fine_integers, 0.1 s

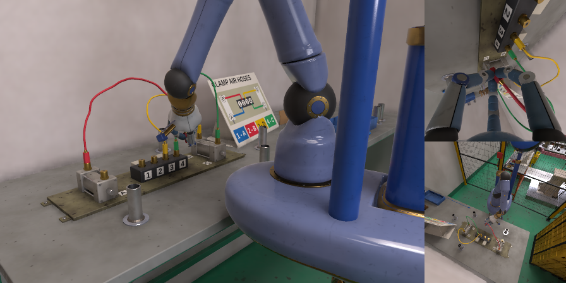R 426 -38 153, 38 -60 -71, 66 -37 66, 7, tips 0 -10 143, 12 1 143, -11 1 143. Base. Camera -154 749 428, 51 -81 -29, -85 -53 -1
42567,-3795,15282,21082,10608,966,651,0,-1046,14305,1195,144,14336,-1122,95,14347,0,0,0

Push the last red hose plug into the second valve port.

44288,-1651,15925,21914,9397,3076,56,0,-1069,14319,-713,-71,13250,767,-18,13344,1,4,-2
